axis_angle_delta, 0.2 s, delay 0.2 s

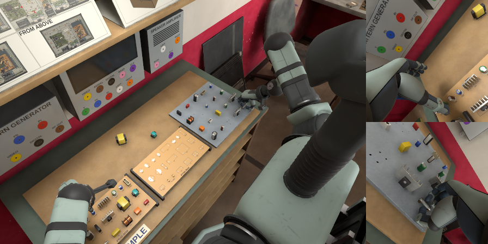R 386 -476 24, -1 1 -100, 100 1 -1, 7, tips 15 25 91, 15 53 91, 5 37 62, -9 34 55. L 508 301 157, 0 0 -100, -100 0 0, 81, tips 13 10 103, 18 -89 104, 3 -89 105, -11 -90 102. Base. Camera 93 338 904, 40 -49 -78, -75 -66 3

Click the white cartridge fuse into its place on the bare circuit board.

right position: 0.0 -0.1 -0.3; gripper: 0.8; thumb: 0.0 0.0 0.0; index: 0.0 0.0 0.0; middle: 0.0 0.0 0.1; ring: 0.0 0.0 -0.1
left position: 0.0 0.0 0.0; rotation: -0.17 -0.98 -0.09 0.1
base: 0.0 0.0 0.0
